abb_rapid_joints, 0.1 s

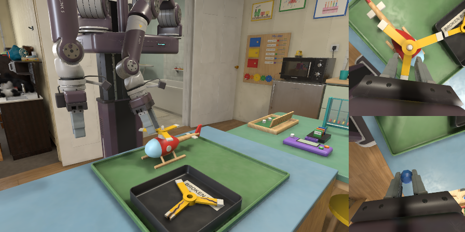R joints 33 48 35 97 -121 0 -174, 326 -365 163, 0 0 -100, 99 -15 0, 27. L joints -58 59 54 38 -38 38 -51, 356 -124 127, 29 24 -93, 64 -77 0, 42. Torso joints 905. Base. Camera 930 -516 380, -73 62 -29, 65 76 1
T_ROB_R: MoveAbsJ [33.2,48.5,34.6,96.9,-121.0,0.2,-173.6], vmax, fine, tool0;
T_ROB_R: g_MoveTo 27.1;
T_ROB_L: MoveAbsJ [-57.8,59.4,53.6,37.9,-37.5,38.1,-51.0], vmax, fine, tool0;
T_ROB_L: g_MoveTo 42.4;
Set_torso [904.6];
Set_base [0.0,0.0,0.0];

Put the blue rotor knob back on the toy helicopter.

T_ROB_R: MoveAbsJ [33.3,48.4,34.7,96.9,-121.0,0.2,-173.6], vmax, fine, tool0;
T_ROB_R: g_MoveTo 0.4;
T_ROB_L: MoveAbsJ [-57.8,59.5,53.4,37.9,-37.3,38.1,-51.1], vmax, fine, tool0;
T_ROB_L: g_MoveTo 47.1;
Set_base [0.2,0.0,0.0];
